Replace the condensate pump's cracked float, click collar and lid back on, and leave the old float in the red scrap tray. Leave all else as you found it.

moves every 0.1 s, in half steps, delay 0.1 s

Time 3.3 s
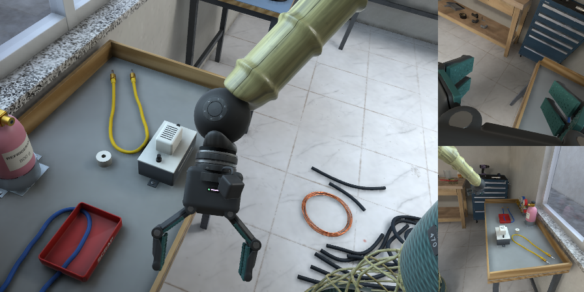C547 R513624301495557418400501507112e595523406

hold
R497500508500504500500
R495502522500510500500
R492506541500520500500
R487510559500528500500
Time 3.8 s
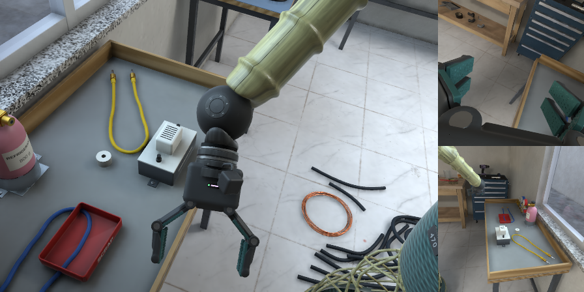C547 R512624304490557418401501513112e596523408

R485510568500534500500
R483512574500536500500
R483512574501536502500
R483512574501536502500
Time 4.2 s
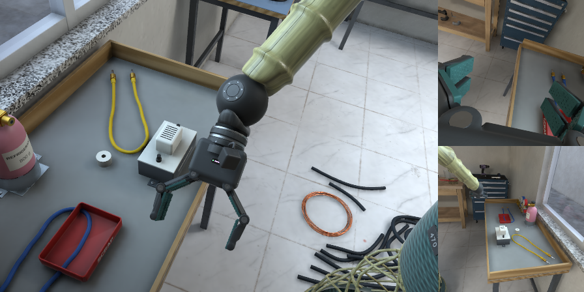C547 R508627321467557424409501540112e602523425

R484512571500536500500
R484512571500536500500
R483512574500536500500
R483512574500536500500
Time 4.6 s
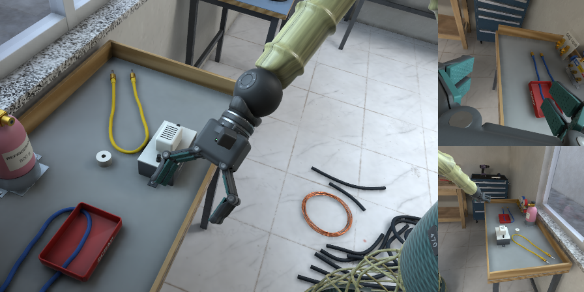C547 R505629335450556434421501561112e604530442

R483514574502536499500e501594614
R484512575500536500500e507580589
R485510573500536500500e510566570
R484510571501536502500e509554553
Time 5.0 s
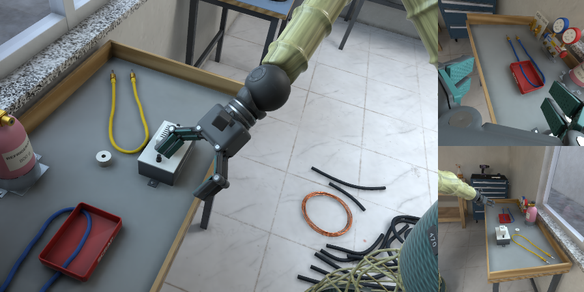C547 R501632353433557453443501582112e605552469

R484512571501536502500
R485514573500536500500
R485512573500536500500
R485512573500536500500
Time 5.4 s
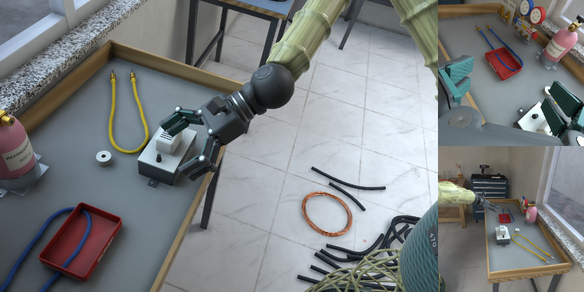C547 R498635368423556470464501593112e607558475

R483512574502536499500
R484512571503536501500
R486512570501538502500
R485512573500538500500
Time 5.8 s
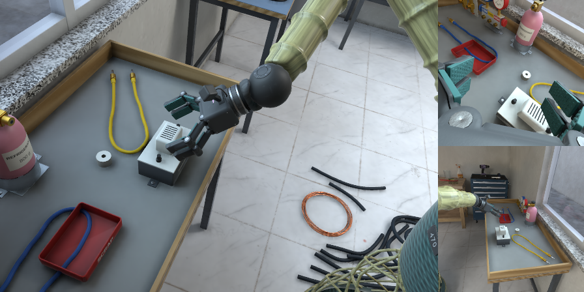C547 R494637384418556492490500600112e608562479

R486512575502536499500
R486514575502536499500
R485518568500536500500
R487524559500534500500
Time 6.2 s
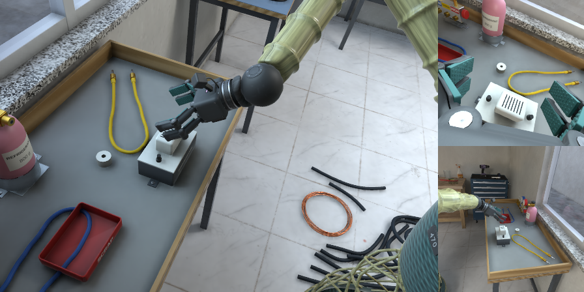C547 R491640401419556514518501598112e608563480

R491530544503526501500
R494536525
R498528510
R499512503500500500500
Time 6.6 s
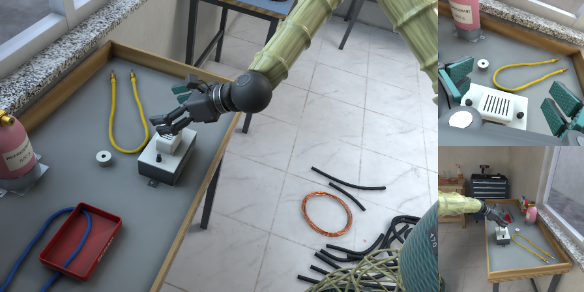C547 R490647409421556527532500595112e605566479

hold
R501500497
hold
hold
R503508488500502500496
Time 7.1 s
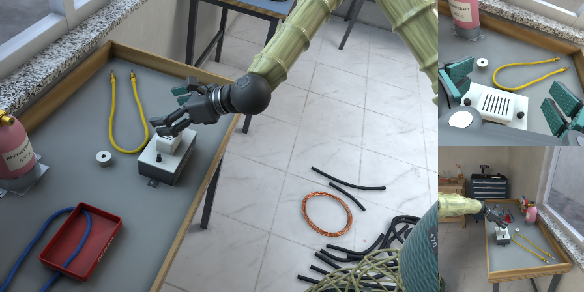C547 R490648409421556526532500595112e604567479

R505520478499502498481
R502538481
R501552493502500499482
R500558500
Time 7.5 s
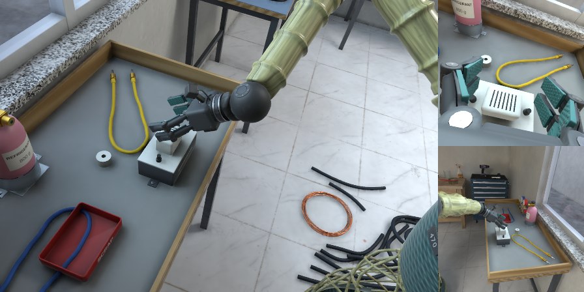C547 R490652406422556527533500594093e601568477

R500554500500500500497
R501536497
R501522497
R502510499
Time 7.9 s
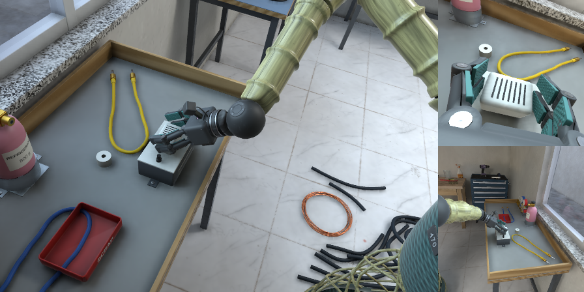C547 R490663406422556527533500594080e596574476

hold
hold
R499498498500500500460
R499498498500500500460
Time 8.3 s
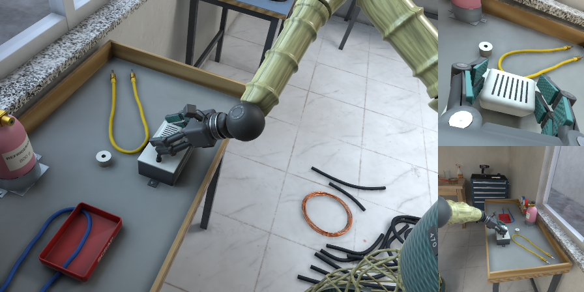C547 R490665406422556527533500594080e596574476

R500500500500500500460
R500500500500500500460
R500500500500500500490
R500500500500500500490
R500500500500500500490
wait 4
R500484500
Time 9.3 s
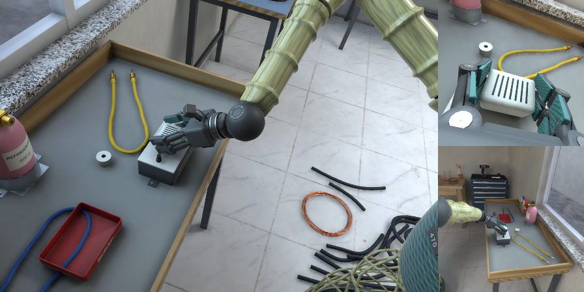C547 R490664406422556527533500594070e596574476

R500468500
R504450509
R510450522
R517468547
